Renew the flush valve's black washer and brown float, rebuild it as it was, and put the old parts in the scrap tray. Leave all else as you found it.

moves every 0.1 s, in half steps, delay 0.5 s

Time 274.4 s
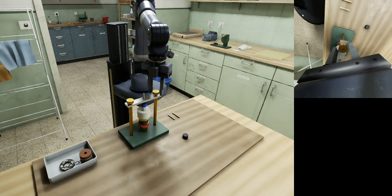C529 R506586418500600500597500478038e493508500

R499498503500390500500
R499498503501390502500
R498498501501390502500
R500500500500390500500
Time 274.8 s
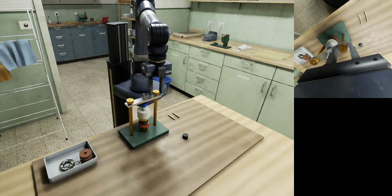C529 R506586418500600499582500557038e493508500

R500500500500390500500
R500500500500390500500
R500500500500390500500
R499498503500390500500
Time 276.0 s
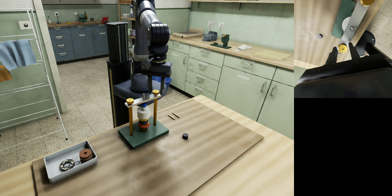C529 R506586418500600500401500510038e493508500

hold
hold
hold
R498500501500546500500
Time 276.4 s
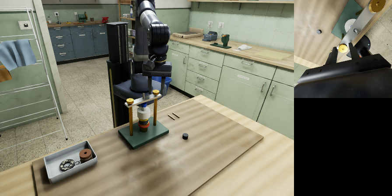C529 R506586418500600500400500507032e493508500

R498500501500592500500
R498500501500608500500
R498500501500608500500
R498500501500608500500
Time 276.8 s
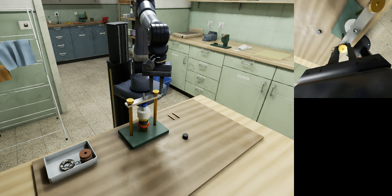C529 R506586418500600500400500507027e493508500

R498500501500610500500
R499500503500612500500
R499500503498612501500
R499500503500610500500
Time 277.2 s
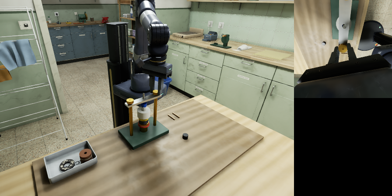C529 R506586418500600500431500573027e493508500

R499500503500610500500
R499500503500610500500
R499500503500610500500
R499500503500610500500
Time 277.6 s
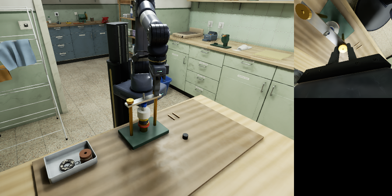C529 R506586418500600500507500600027e493508500

R499500503500612500500
R499500503498612501500
R499500503498608501500
R501500502500610500500
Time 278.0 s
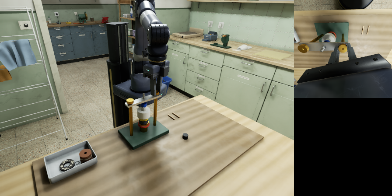C529 R506586418500600500578500563027e493508500

R501500502500612500500
R501500502500608500500
R501500502500608500500
R501500502500610500500
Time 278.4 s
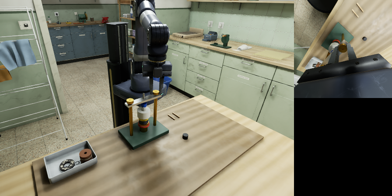C529 R506586418500600499599500485027e493507500

R501500502500612500500
R500500500500610500500
R500500500500610500500
R500500500500610500500
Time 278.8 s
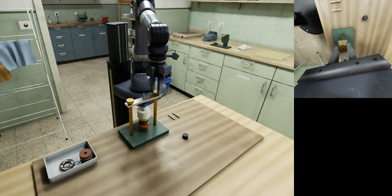C529 R506586418500600500556500417027e493508500

R500500500500610500500
R500500500500610500500
R500500500500604500500
R500500500500568500500
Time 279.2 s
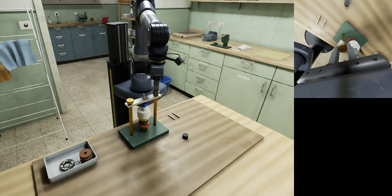C529 R506586418500600500476500403027e493508500

R500500500500522500511
R500500500500462500500
R499500503500414500500
R499498503500394500500
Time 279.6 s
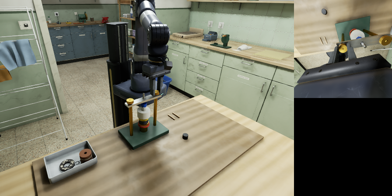C529 R506586418500600500413500451027e493508500

R498498501500390500500
R500500500500388500500
R500500500500390500500
R499498503500392500500
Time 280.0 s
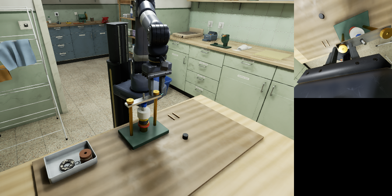C529 R506586418500600500425500434038e493508500

R498498501500390500500
R498500501502390499500
R500500500502390499500
R500498500500390500500
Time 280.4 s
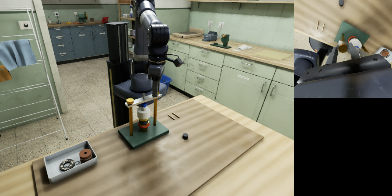C529 R506586418500600500499500400038e493508500

R501498502500388500500
R499500503500388500500
R498500501500390500500
R500498500500390500500
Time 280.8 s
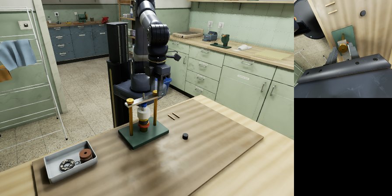C529 R506586418500600500573500431038e493508500

R500498500500392500500
R500500500500390500500
R498500501500390500500
R499500503500390500500
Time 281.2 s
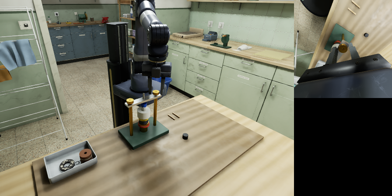C529 R506586418500600500600500509038e493508500

R499498503500390500500
R500498500500388500500
R500500500500392500500
R500500500500392500500
